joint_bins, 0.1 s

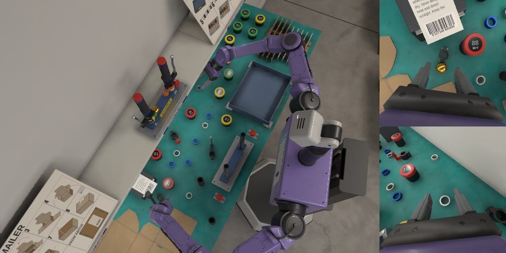R joints 108 78 47 89 140 39 -85, 572 -398 62, 55 54 -64, 70 -71 0, 55. L joints 105 50 56 85 95 59 -39, 605 268 62, 23 -26 -94, -75 -66 0, 58. Torso joints 717. Base. Camera 290 348 1556, 17 -31 -94, -97 -24 -10

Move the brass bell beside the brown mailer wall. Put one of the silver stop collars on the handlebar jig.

120 125 131 125 136 124 122 149 124 126 128 125 129 124 129 157 128 128 128 128
